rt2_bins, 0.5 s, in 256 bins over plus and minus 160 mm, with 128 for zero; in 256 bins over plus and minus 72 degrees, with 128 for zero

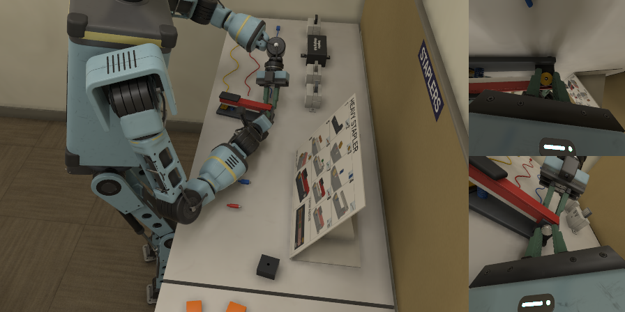R 439 31 48, 53 81 -26, 66 -20 72, 20. L 477 91 45, -27 -71 -65, 82 -52 23, 22. Base. Camera 80 -1118 1087, 15 68 -72, 98 -21 0

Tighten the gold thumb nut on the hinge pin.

0 128 128 128 110 103 138 177 128 128 127 139 145 129 175 128 128 128
